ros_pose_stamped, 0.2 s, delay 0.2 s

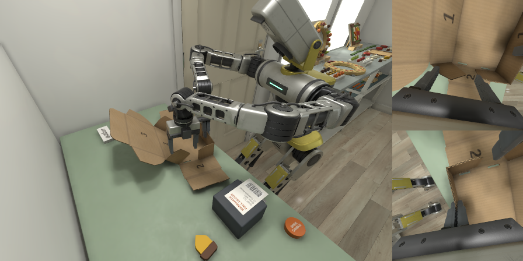R 398 -43 57, 3 26 -96, 100 -3 2, 3. L 531 34 89, 3 0 -100, -100 3 -3, 84. Base. Camera 688 545 580, -30 -73 -61, -93 37 1
right_pose: {position: {x: 0.3980, y: -0.0427, z: 0.0574}, orientation: {x: -0.710, y: -0.692, z: -0.102, w: 0.086}}
right_gripper: {position: 0.0029}
left_pose: {position: {x: 0.5308, y: 0.0344, z: 0.0888}, orientation: {x: -0.697, y: 0.717, z: -0.010, w: 0.010}}
left_gripper: {position: 0.0839}
base: {forward: 0.0000, left: 0.0000, turn_left: 0.000}

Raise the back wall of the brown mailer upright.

right_pose: {position: {x: 0.3999, y: -0.0421, z: 0.0525}, orientation: {x: -0.716, y: -0.686, z: -0.101, w: 0.084}}
right_gripper: {position: 0.0000}
left_pose: {position: {x: 0.4919, y: 0.0326, z: 0.0798}, orientation: {x: -0.695, y: 0.719, z: 0.000, w: 0.001}}
left_gripper: {position: 0.0683}
